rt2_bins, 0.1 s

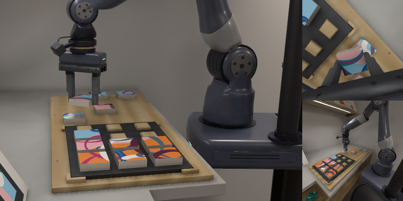R 462 113 77, 0 0 -100, 95 -31 0, 54. Camera 323 1143 338, -3 -97 -25, -100 3 2

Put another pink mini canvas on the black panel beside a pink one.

0 115 146 127 128 128 145 150
